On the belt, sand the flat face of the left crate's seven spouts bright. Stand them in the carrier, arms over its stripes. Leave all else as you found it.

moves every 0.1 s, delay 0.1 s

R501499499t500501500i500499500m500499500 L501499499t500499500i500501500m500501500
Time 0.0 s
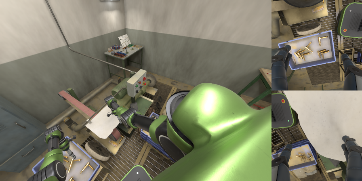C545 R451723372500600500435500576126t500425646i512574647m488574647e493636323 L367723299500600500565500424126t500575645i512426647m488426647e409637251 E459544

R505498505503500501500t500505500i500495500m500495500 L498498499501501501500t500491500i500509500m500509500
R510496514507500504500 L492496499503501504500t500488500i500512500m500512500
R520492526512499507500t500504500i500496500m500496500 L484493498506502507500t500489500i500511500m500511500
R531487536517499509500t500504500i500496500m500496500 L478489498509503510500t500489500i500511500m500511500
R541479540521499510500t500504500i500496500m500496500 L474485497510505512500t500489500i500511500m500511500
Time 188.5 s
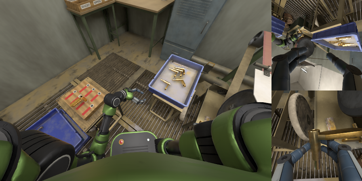C559 R640708284543575549582490444021t500478644i512515647m488516646e544660245 L517652325588546506489509599051t500535645i512466646m488466646e444660230 E496558

R541500474 L530499494504504493500
R540497474 L530498493504504493500
R535496477500501500500 L529498493504504493500
R526496482 L526498493503504493500
R519496486 L521498494502503494500
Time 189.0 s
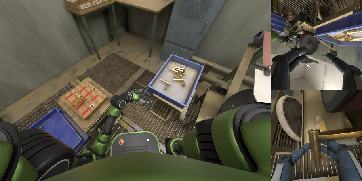C559 R654709275540577550579500438021t500478644i512516647m488516646e559661245 L528652323592538503495505600051t500535645i512466646m488466646e443660231 E496558

R512496491 L514499496
L507499497501501498500
hold
hold
hold
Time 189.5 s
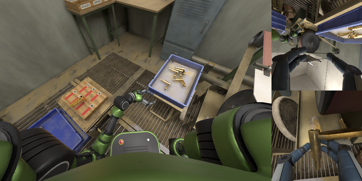C559 R658708272540577550578499438021t500478644i512516647m488516646e564660244 L533651322594534501497504600051t500535645i512466646m488466646e443660231 E496558

hold
hold
hold
L499500500
hold
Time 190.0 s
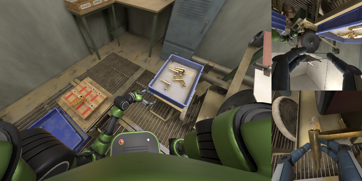C559 R658708272540577550578499438021t500478644i512516647m488516646e564660244 L533652322594534501497504600051t500535645i512466646m488466646e443660231 E496558

hold
hold
Rt500518493i500482492m500488495
Rt500528487i500475488m500480491
Rt500529485i500473486m500478490
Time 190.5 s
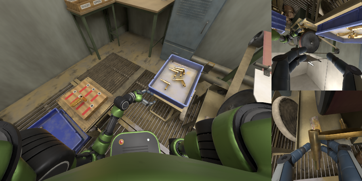C559 R658708272540577550578499438020t500478644i512516647m488516646e564660244 L533652322594534501497504600051t500535645i512466646m488466646e443660231 E496558

Rt500530486i500472486m500477490
Rt500529486m500477489
hold
hold
hold
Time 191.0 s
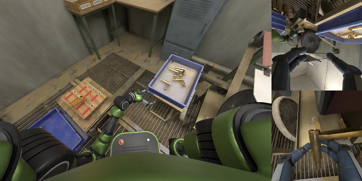C559 R658708272540577550578499438020t500479643i512516647m488516646e564660244 L533652322594534501497504600051t500535645i512466646m488466646e443660231 E496558

hold
hold
hold
hold
hold
